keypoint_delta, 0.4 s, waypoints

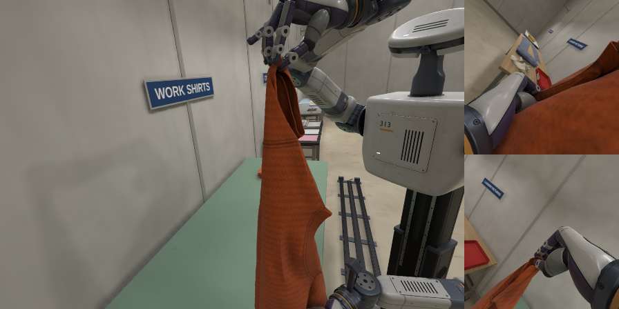R 73 -27 380, -63 77 -13, -75 -64 -14, 0, tips 15 31 123, 21 45 124, 3 43 124, -12 47 121, -28 88 110. L 59 524 311, -99 7 15, 15 0 99, 0, tips 14 -39 125, 22 -50 126, 5 -49 126, -12 -47 122, -27 -49 109. Base. Camera 795, -4 33 94, 99 11 0

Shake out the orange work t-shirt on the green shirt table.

R499500502501499499501499499t504526489i498485492m501495497r500500500l500501500 L499500501500500500500500500t505464481i497520490m500510494r500499500l500500500 B500500499
